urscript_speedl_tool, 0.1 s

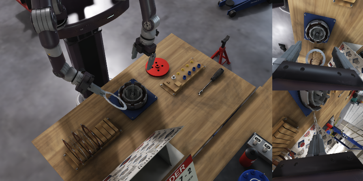R -190 1125 765, 81 54 -25, 58 -65 49, 1. L 4 1062 908, -19 96 -19, 71 0 -71, 94. Base. Camera 2173, -2 82 57, 100 2 0

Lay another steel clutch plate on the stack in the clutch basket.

speedl(in_tool([0.160, 0.082, 0.083, -0.76, 0.16, 0.92]), a=5) # right
rq_move(255) # right
speedl(in_tool([0.002, -0.003, -0.002, 0.00, 0.00, 0.00]), a=5) # left
rq_move(1) # left
set_base([0.000, 0.000, 0.00])
